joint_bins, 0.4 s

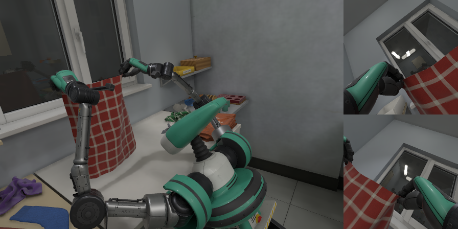R joints 155 26 -61 86 55 -61 48, 591 19 1295, 79 39 -48, 43 21 88, 0, tips 13 44 124, 21 50 126, 5 52 126, -13 47 122, -28 49 110. L joints 146 54 -45 91 62 -69 24, 592 288 1296, 87 -11 -48, -47 7 -88, 0, tips 15 -51 120, 21 -57 126, 4 -51 124, -13 -49 122, -27 -51 110. Torso joints 23. Base. Camera -220 649 1442, 60 -72 -35, -79 -61 -9

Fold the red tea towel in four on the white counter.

128 128 128 128 128 128 128 0 128 128 128 128 128 128 128 128 128 128 128 128 128 128 128 128 128 128 128 128 128 128 0 128 128 128 128 128 128 128 128 128 128 128 128 128 128 128 128 128 128 128
